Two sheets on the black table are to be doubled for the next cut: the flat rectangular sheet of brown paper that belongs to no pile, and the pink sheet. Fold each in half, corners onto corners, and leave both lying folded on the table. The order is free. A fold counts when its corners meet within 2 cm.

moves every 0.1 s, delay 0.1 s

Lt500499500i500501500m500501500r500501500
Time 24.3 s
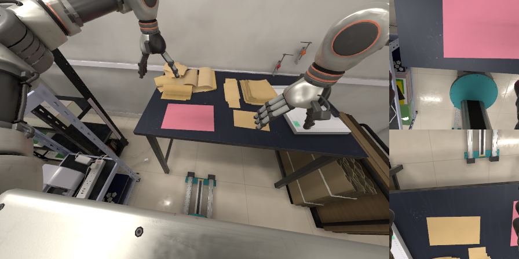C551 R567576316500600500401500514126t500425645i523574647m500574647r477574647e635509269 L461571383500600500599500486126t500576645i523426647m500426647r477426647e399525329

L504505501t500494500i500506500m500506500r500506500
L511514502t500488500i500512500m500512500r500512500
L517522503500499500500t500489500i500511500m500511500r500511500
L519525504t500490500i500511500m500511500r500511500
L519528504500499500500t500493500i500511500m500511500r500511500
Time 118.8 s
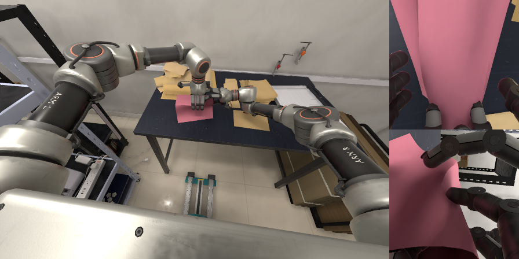C551 R511612391401516502484402488026t500497641i523501639m500541647r477503640e590576312 L503613391502597524506476597094t500557644i523445647m500445647r477446646e430543338

hold
Lt500490501m500509500
Lt500480500m500519500
Lt500482500m500519500
Lm500514500
hold
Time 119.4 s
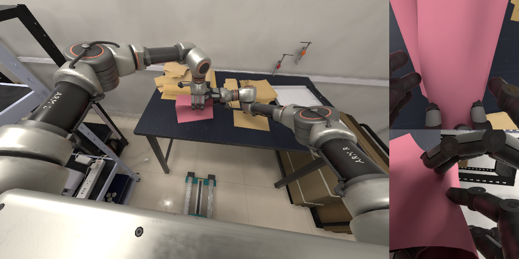C551 R511612391401516502484402488026t500497641i523501639m500541647r477503640e590576312 L503613391502597525507475597068t500544645i523445647m500459647r477446646e430543338

hold
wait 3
Lt500487500m500515499
hold
hold
Lm500516499
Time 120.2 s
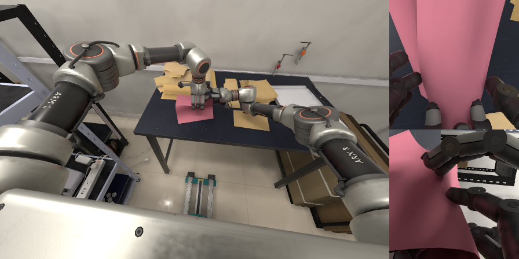C551 R511612391401516502484402488027t500497641i523501639m500541647r477502640e590576312 L503613391502597525507475597067t500543646i523445647m500458647r477446646e430543338

hold
hold
hold
Lm500517499
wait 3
Lt500491500i500497500m500515499r500497500
Lt500501503i500485499m500503502r500489499
Lt500514503i500469493m500485502r500467493
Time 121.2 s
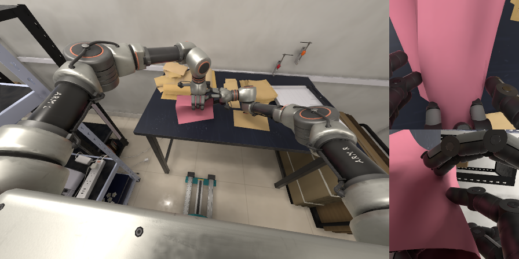C551 R511612391401516502484402488027t500497641i523501639m500541647r477502640e590576312 L503613391502597525507475597067t500543646i523443647m500458648r477444646e430543338

Lt500526500i500463487m500471499r500464489
Lt500528498i500473488m500469497r500468486
L500500500i500484490
Lt500513497i500492494
Lt500506498i500493495r500494495
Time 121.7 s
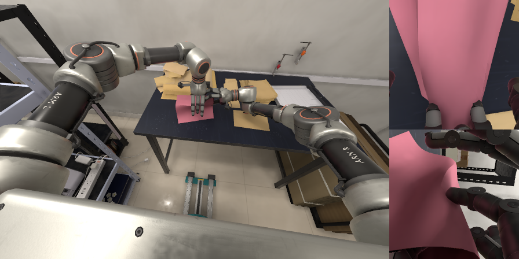C551 R511612391401516502484402488027t500497641i523501639m500541647r477502640e590576312 L503613391502597525507475597126t500573646i523402633m500427647r477401632e430543338

hold
L500500500499500500500t500496499m500505499
Lt500490499m500511499
L500501500498500500500t500489499m500511499
Lt500490499m500511499
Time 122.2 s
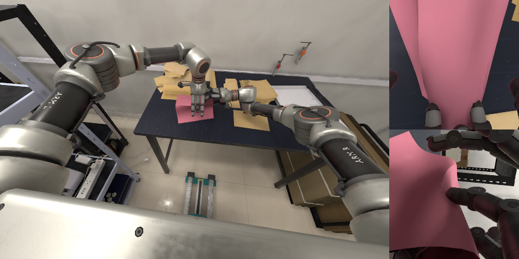C551 R511612391401516502484402488027t500497641i523501639m500541647r477502640e590576312 L503613391502597524506476597116t500568645i523397629m500435647r477398629e430543338

L500500500498501500500t500492500m500512500
L500500500t500493500m500513500
L500501500499500501500t500494500m500513500
Lt500494500m500513500
Lt500493499m500513500
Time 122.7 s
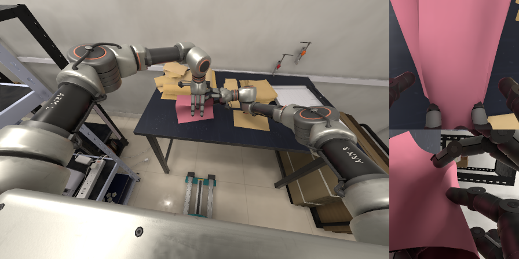C551 R511612391401516502484402488027t500497641i523501639m500541647r477502640e590576312 L503614391501598521507479598084t500556645i523397629m500454646r477397629e431544338

Lt500492499m500512500
Lt500491500m500505500
Lt500490500m500505500
Lt500490500
Lt500490500m500505500
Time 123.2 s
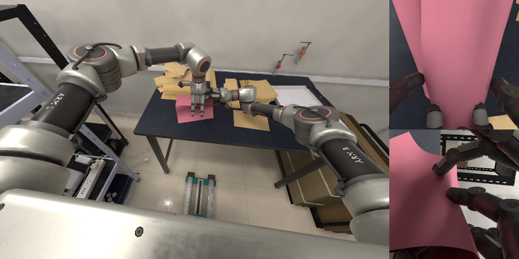C551 R511612391401516502484402488027t500497641i523501639m500541647r477502640e590576312 L503614391501598521507479598068t500547645i523397629m500460647r477397629e431544338

Lt500501500m500501500
Lt500496500i500501501m500510499r500502502
L500500500t500491499i500504504m500519497r500506505
Lt500486499i500507506m500524496
Li500507506r500506505
Li500506505m500523495r500506505
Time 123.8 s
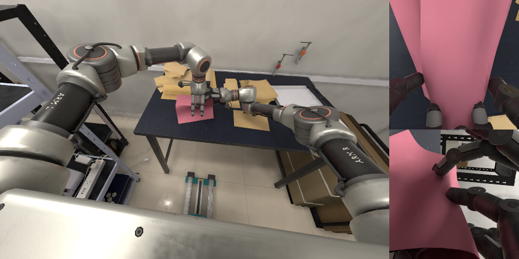C551 R511612391401516502484402488027t500497641i523501639m500541647r477502640e590576312 L503614391501598521507479598067t500545645i523402633m500461647r477402633e431544338

Lt500486499i500507505m500523495r500507505
Li500506504r500507505
Lr500507504
Li500505503r500507504
Li500505503r500506504
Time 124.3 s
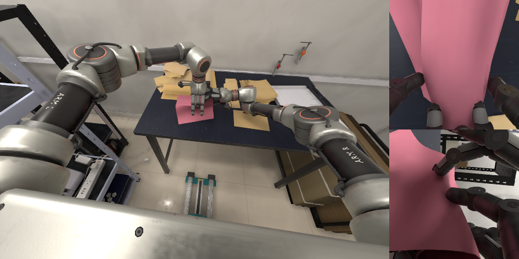C551 R511612391401516502484402488027t500497641i523501639m500541647r477502640e590576312 L503614391501598521507479598066t500545645i523411639m500461647r477412640e431544338

Li500505503r500506503
Li500504502
Lr500502501
Li500503501r500503501
Li500503501
Li500503501
Lt500477497m500536490r500499499
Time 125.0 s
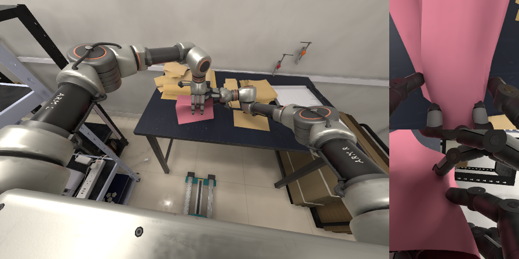C551 R511612391401516502484402488027t500497641i523501639m500541647r477502640e590576312 L503614391501598521507479598066t500545645i523420644m500461647r477422645e431544338

Lt500466492m500550480
Lt500466491m500551478r500499500
Lt500468491i500501501m500552477r500501501
L500499502t500473491m500549477
Lt500475493i500502501m500547480
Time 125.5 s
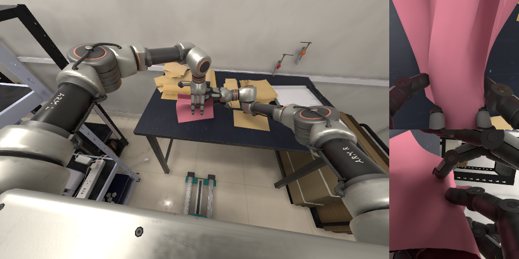C551 R511612392401516503484402488027t500496641i523500639m500541647r477503640e590576312 L503614391501598520507479598048t500533643i523421644m500467646r477421645e431544338

Lt500476493m500545481r500501500
Lt500478494m500543483
Lt500480495m500541485
Lt500482496m500539486
Lt500483496m500538487
Lt500484497m500537488
L500500500500500500500
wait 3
Lt500485497i500498499m500534489r500499500
Lt500499501i500490495m500516497r500491495
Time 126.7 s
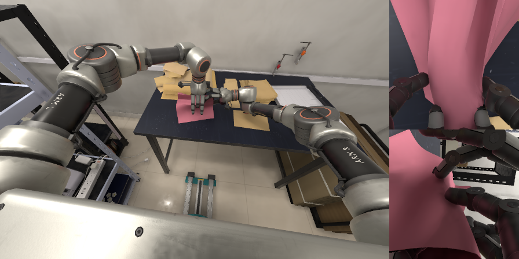C551 R511612391401516503484402488027t500496641i523500639m500541647r477503640e590576312 L503614391501598520508480598049t500533644i523423645m500466647r477422645e431544338

Lt500519502i500486492m500488501r500483491
Lt500525501i500482489m500475500r500482489
Lt500528499i500485489m500472498r500487491
Lt500522498i500488491m500481498r500491492
Lt500510499m500493499r500492493
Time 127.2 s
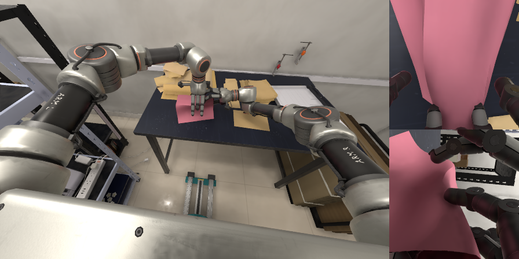C551 R511612391401516502484402488027t500496641i523499638m500541647r477502640e590576312 L503614391501598520507480598097t500557645i523403633m500443647r477404635e431544338

Lt500502500m500499500r500492493
Lt500498500
Lm500501500
Lr500498498
hold
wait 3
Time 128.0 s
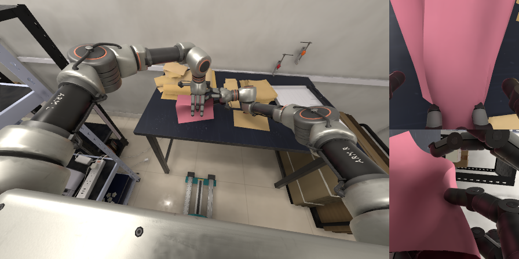C551 R511612391401516502484402488027t500496641i523499638m500541647r477502640e590576312 L503614391501598520507480598104t500562645i523397629m500440646r477399631e431544338

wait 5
L500499500
L500496501
L499492501
L495487501
L491485501
L488484500
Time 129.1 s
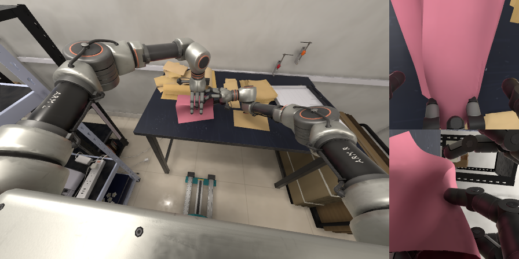C551 R511612391401516502484402488027t500496641i523499638m500541647r477502640e590576312 L501609391501598520507480598104t500562645i523397629m500440646r477399631e429541338

L489486500
L494492501
hold
hold
hold
